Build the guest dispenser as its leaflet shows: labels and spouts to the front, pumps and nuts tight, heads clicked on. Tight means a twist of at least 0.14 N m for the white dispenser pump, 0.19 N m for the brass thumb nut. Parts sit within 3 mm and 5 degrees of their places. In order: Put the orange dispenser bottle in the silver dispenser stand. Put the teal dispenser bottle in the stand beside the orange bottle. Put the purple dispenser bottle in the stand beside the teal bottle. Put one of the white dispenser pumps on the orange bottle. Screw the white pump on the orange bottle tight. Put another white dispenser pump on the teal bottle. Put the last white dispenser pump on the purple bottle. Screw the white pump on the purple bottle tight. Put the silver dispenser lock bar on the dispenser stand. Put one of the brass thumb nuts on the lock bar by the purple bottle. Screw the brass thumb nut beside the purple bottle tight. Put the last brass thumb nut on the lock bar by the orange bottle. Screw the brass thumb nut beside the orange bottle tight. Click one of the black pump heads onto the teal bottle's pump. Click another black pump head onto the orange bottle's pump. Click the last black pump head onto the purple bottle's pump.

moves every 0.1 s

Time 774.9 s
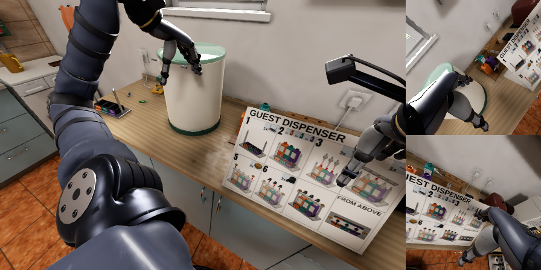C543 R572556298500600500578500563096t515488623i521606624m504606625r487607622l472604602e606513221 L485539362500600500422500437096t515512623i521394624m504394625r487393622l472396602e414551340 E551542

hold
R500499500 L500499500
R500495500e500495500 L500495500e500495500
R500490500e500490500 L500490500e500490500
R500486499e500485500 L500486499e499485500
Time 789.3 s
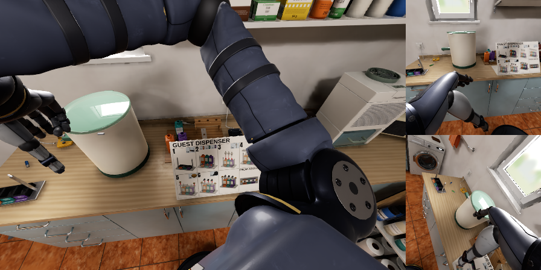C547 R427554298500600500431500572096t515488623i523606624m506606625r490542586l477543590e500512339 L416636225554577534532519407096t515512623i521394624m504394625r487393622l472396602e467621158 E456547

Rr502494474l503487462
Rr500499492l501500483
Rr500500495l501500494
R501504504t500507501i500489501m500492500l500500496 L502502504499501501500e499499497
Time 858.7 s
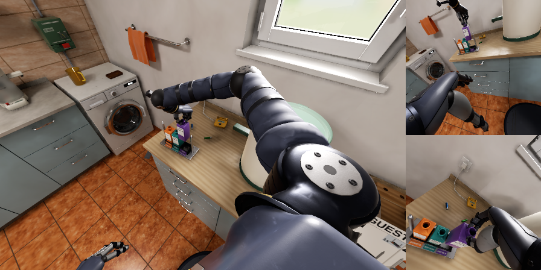C547 R474630399500600501563499578017t515531624i524563625m506562626r490543556l478542551e531554358 L434654257533594507493510401096t515512623i521394624m504394625r487393622l472396602e458626166 E456547

R500536499
R501535499m500494498
R500533500
R500529500
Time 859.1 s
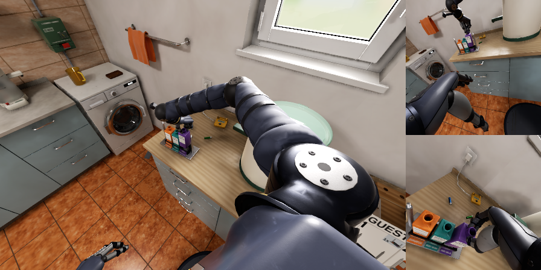C547 R474646399500600501563499578017t515531624i524563625m506562626r490543556l478542551e527562356 L434654257533594507493510401096t515512623i521394624m504394625r487393622l472396602e458626166 E456547

R500524500e492510497
R500518499
R500512499
R500506500
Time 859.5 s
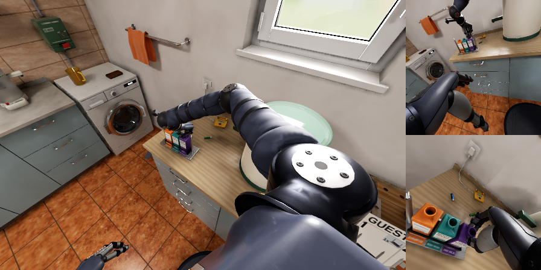C547 R474654399500600501563499578017t515531624i524563625m506562626r490543556l478542551e524566355 L434654257533594507493510401096t515512623i521394624m504394625r487393622l472396602e458626166 E456547

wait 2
Rt501512496i499492497m500496498
Rt500504499i500497499m500499499
Rt500499500i500501500m500501500
R500500500t500498500i500502500m500502500
Rt500497500i499503500m500503500
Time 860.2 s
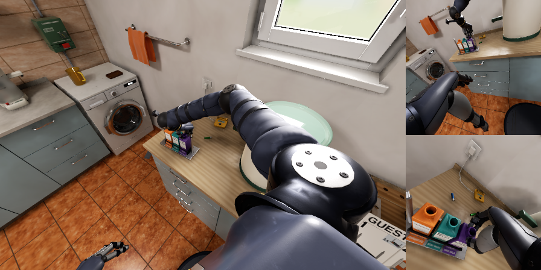C547 R474655399500600501563499578021t515528624i524566625m506564625r490543556l478542551e524567355 L434654257533594507493510401096t515512623i521394624m504394625r487393622l472396602e458626166 E456547

Rt500496500i500504500m500504500
Rt500492500i500508500m500509500r500499502l501498502
Ri500506500r500498506l500499503
Rr500499504l501498506
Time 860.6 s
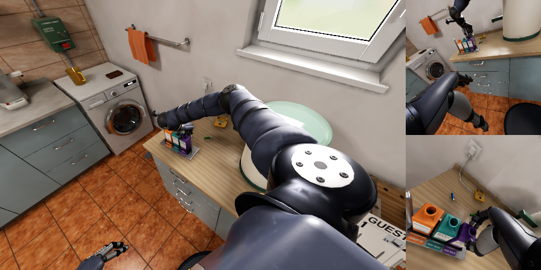C547 R474655399500600501563499578035t515522624i524572625m506572625r490541559l478541553e524567355 L434654257533594507493510401096t515512623i521394624m504394625r487393622l472396602e458626166 E456547

Rl500499503
Rr500500502l501498503
Rm501500500l501499503
Rr500500502
Rr500500502
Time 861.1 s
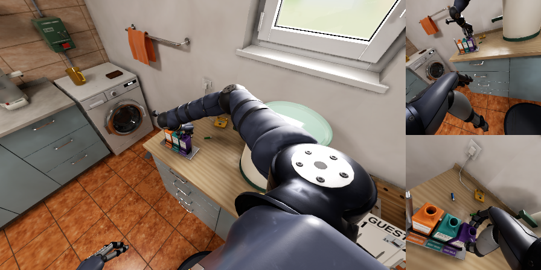C547 R474655399500600501563499578038t515520624i524573625m506573625r490541563l479539558e524567355 L434654257533594507493510401096t515512623i521394624m504394625r487393622l472396602e458626166 E456547

Rr500500502
R500498500r500500502l500500501
R500489500
R500477501r500499501
R501466504r500499501
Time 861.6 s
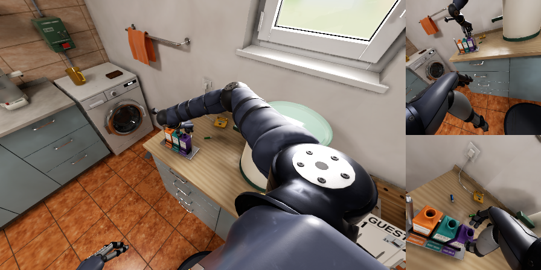C547 R474650399500600501563499578038t515520624i524573625m507573625r490541565l479539560e526564356 L434654257533594507493510401096t515512623i521394624m504394625r487393622l472396602e458626166 E456547

R503457508
R504448512e510473505
R505442515499500499500e512469503
R506438515e511471502 Le500499500
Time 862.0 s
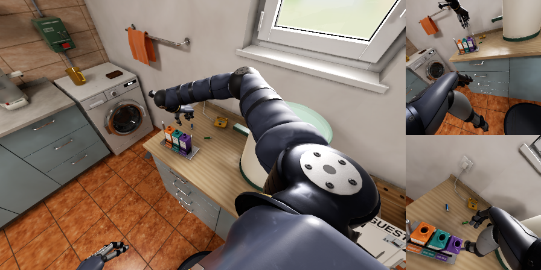C547 R476628404501600501563499578038t515520624i524573625m507573625r490540566l479539560e531553358 L434654257533594507493510401096t515512623i521394624m504394625r487393622l472396602e458626166 E456547

R507437514500500499500e511474501
R508437514e509475500
R507438513e509474498
R508442511e507478498
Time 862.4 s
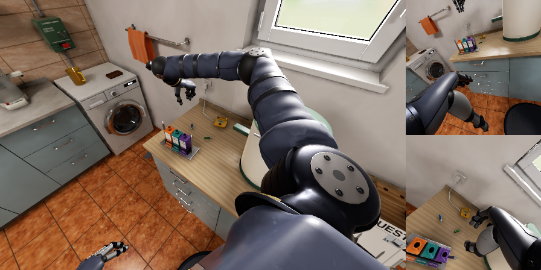C547 R478603410501600501563499578038t515520624i524573625m507573625r490540566l479539560e536541358 L434654257533594507493510401096t515512623i521394624m504394625r487393622l472396602e458626166 E456547

R507449509500501501500e504480498
R506459507
R505470505
R503484502
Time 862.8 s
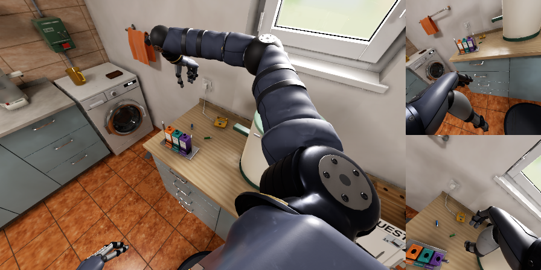C547 R481582413500600501563500578038t515520624i524573625m507573625r490540566l479539560e538535357 L434654257533594507493510401096t515512623i521394624m504394625r487393622l472396602e458626166 E456547

hold
hold
hold
hold
hold
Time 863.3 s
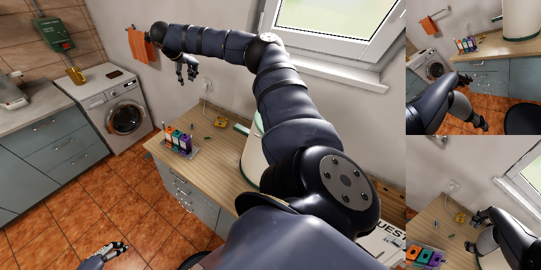C547 R482580413500600501563499578038t515520624i524573625m507573625r490540566l479539560e538534357 L434654257533594507493510401096t515512623i521394624m504394625r487393622l472396602e458626166 E456547

R500500500 B500500493
B500500482
B500500468
R503500501 B500500456
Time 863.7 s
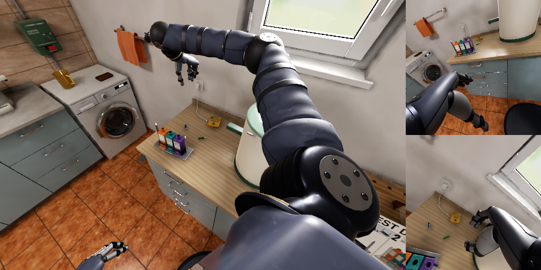C547 R482580414500600501563499578038t515520624i524573625m507573625r490540566l479539560e536534357 L434654257533594507493510401096t515512623i521394624m504394625r487393622l472396602e459626166 E456547

L502500501 B500500445
B500500436
R502500500 B500500430
L500499500 B500500427
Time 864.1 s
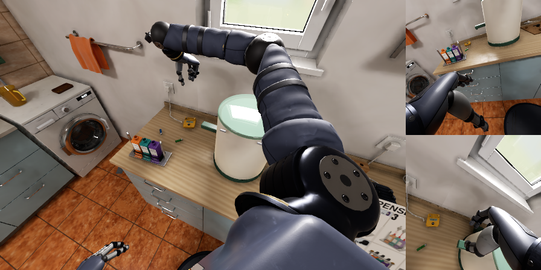C547 R482580414500600501563499578038t515520624i524573625m507573625r490540566l479539560e535534357 L434654257533594507493510401096t515512623i521394624m504394625r487393622l472396602e460626165 E456547

B500500426
L500500500 B500500426
B500500429
B500500435
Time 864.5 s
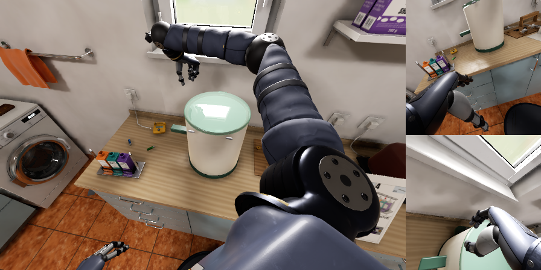C547 R482581414500600501563500578038t515520624i524573625m507573625r490540566l479539560e535534357 L434654257533594507493510401096t515512623i521394624m504394625r487393622l472396602e459626165 E456547

B500500444
R499499499 B500500454
R498499499 B500500465
L499500499 B500500477
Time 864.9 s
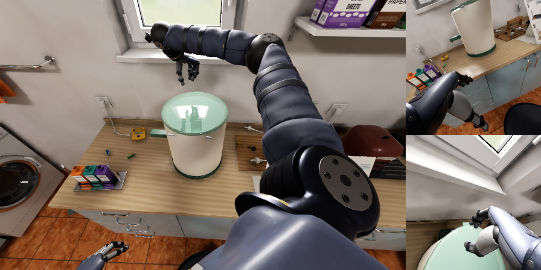C547 R482580414500600501563500578038t515520624i524573625m507573625r490540566l479539560e537534357 L434654257533594507493510401096t515512623i521394624m504394625r487393622l472396602e458626166 E456547

R498500499 L499500499 B500500490
R497500499
L499500499
hold
